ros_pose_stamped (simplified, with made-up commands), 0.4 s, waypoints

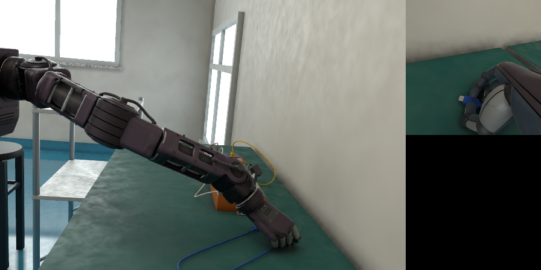R -28 -783 -2, 39 -32 -86, -64 -77 0, 2, tips 14 28 90, 17 48 92, 6 37 55, -8 34 50, -18 34 45. Base. Camera -795 -643 376, 98 8 -20, 10 -99 9
pose: {position: {x: -0.0278, y: -0.7834, z: -0.0020}, orientation: {x: 0.908, y: -0.326, z: 0.245, w: 0.090}}
gripper: {position: 0.0022}
thumb: {thumb_x: 0.0144, thumb_y: 0.0278, thumb_z: 0.0900}
index: {index_x: 0.0171, index_y: 0.0481, index_z: 0.0917}
middle: {middle_x: 0.0056, middle_y: 0.0372, middle_z: 0.0555}
ring: {ring_x: -0.0079, ring_y: 0.0339, ring_z: 0.0499}
little: {little_x: -0.0177, little_y: 0.0338, little_z: 0.0450}
base: {forward: 0.0000, left: 0.0000, turn_left: 0.000}

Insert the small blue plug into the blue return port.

pose: {position: {x: -0.0321, y: -0.7627, z: 0.0416}, orientation: {x: 0.914, y: -0.328, z: 0.225, w: 0.082}}
gripper: {position: 0.0003}
thumb: {thumb_x: 0.0171, thumb_y: 0.0431, thumb_z: 0.0822}
index: {index_x: 0.0187, index_y: 0.0322, index_z: 0.0819}
middle: {middle_x: 0.0057, middle_y: 0.0372, middle_z: 0.0531}
ring: {ring_x: -0.0079, ring_y: 0.0349, ring_z: 0.0476}
little: {little_x: -0.0177, little_y: 0.0348, little_z: 0.0427}
base: {forward: -0.0001, left: 0.0001, turn_left: 0.000}
